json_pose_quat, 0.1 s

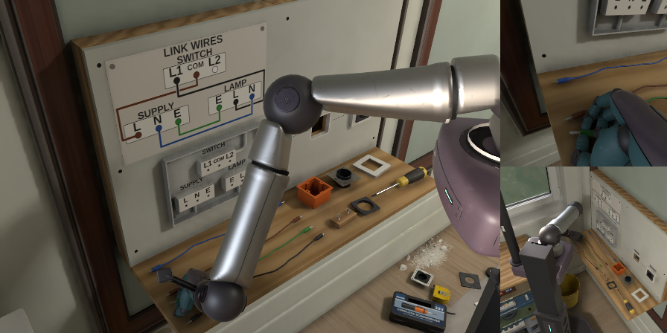R 620 59 -5, 50 3 -87, 6 -100 0, 0, tips 19 35 105, 20 56 105, 6 43 71, -10 40 63, -21 39 57. Base. Camera 381 665 802, 11 -81 -57, -99 -14 0
{"arm": {"position": [0.620, 0.059, -0.005], "rotation": [0.009, -0.965, -0.029, -0.260], "gripper": 0.000, "thumb": [0.019, 0.035, 0.105], "index": [0.020, 0.056, 0.105], "middle": [0.006, 0.043, 0.071], "ring": [-0.010, 0.040, 0.063], "little": [-0.021, 0.039, 0.057]}, "base": [0.000, 0.000, 0.000]}

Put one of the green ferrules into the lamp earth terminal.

{"arm": {"position": [0.620, 0.058, 0.002], "rotation": [0.009, -0.965, -0.030, -0.260], "thumb": [0.019, 0.048, 0.098], "index": [0.021, 0.046, 0.099], "middle": [0.006, 0.043, 0.069], "ring": [-0.010, 0.040, 0.060], "little": [-0.020, 0.039, 0.055]}}
